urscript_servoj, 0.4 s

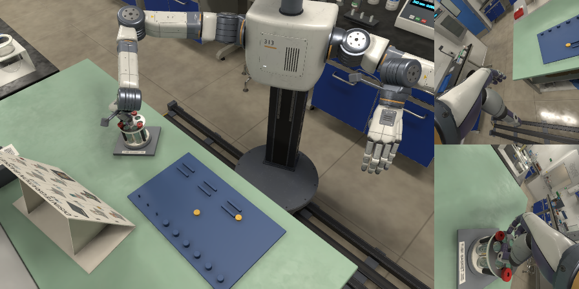R joints 113 66 -127 99 77 -110 135, 435 -501 105, -20 0 -98, -34 -94 7, 15, tips 18 25 106, 17 66 109, 7 45 62, -10 43 56, -22 42 51. L joints 61 78 -33 129 76 -91 44, 448 330 258, 0 0 -100, -100 0 0, 96, tips 15 12 123, 21 -105 124, 4 -107 125, -13 -106 122, -28 -105 102. Torso joints 632. Base. Camera 1176 218 1008, -61 -29 -74, -37 93 -6
servoj([1.9743, 1.1437, -2.2206, 1.7215, 1.3466, -1.9263, 2.3560]) # right
rq_move(215) # right
set_thumb([0.018, 0.025, 0.106]) # right
set_index([0.017, 0.066, 0.109]) # right
set_middle([0.007, 0.045, 0.062]) # right
set_ring([-0.010, 0.043, 0.056]) # right
set_little([-0.022, 0.042, 0.051]) # right
servoj([1.0694, 1.3610, -0.5744, 2.2485, 1.3328, -1.5824, 0.7765]) # left
rq_move(0) # left
set_thumb([0.015, 0.012, 0.123]) # left
set_index([0.021, -0.105, 0.124]) # left
set_middle([0.004, -0.107, 0.125]) # left
set_ring([-0.013, -0.106, 0.122]) # left
set_little([-0.028, -0.105, 0.102]) # left
set_torso([0.632])
set_base([0.000, 0.000, 0.0000])

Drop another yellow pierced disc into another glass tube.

servoj([2.0734, 1.1501, -2.2079, 1.7331, 1.3691, -2.0150, 2.3055]) # right
rq_move(208) # right
set_thumb([0.017, 0.024, 0.106]) # right
set_index([0.017, 0.069, 0.108]) # right
set_middle([0.007, 0.043, 0.072]) # right
set_ring([-0.010, 0.039, 0.062]) # right
set_little([-0.021, 0.040, 0.058]) # right
servoj([1.0680, 1.3625, -0.5744, 2.2488, 1.3327, -1.5802, 0.7763]) # left
set_ring([-0.013, -0.106, 0.121]) # left
set_base([0.000, 0.000, -0.0003])
